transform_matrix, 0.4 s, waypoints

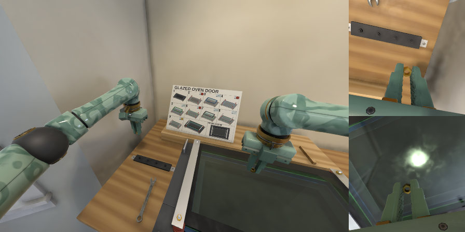R 443 -259 198, 0 0 -100, -44 -90 -1, 12. L 649 183 187, 0 0 -100, 33 94 0, 12. Base. Head 0 30. Camera 197 2 535, 87 0 -50, 0 -100 0
right matrix: 0.899 -0.438 0.003 0.443 -0.438 -0.899 0.004 -0.259 0.001 -0.005 -1.000 0.198; gripper: 0.012
left matrix: -0.945 0.328 -0.002 0.649 0.328 0.945 0.000 0.183 0.002 -0.001 -1.000 0.187; gripper: 0.012
base: 0.000 0.000 0.000
head: 0.002 0.523

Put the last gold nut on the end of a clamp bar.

right matrix: 0.899 -0.438 0.003 0.443 -0.438 -0.899 0.007 -0.260 0.000 -0.008 -1.000 0.197; gripper: 0.010
left matrix: -0.945 0.327 -0.001 0.648 0.327 0.945 0.002 0.180 0.002 0.001 -1.000 0.188; gripper: 0.010
base: -0.001 -0.014 -0.154
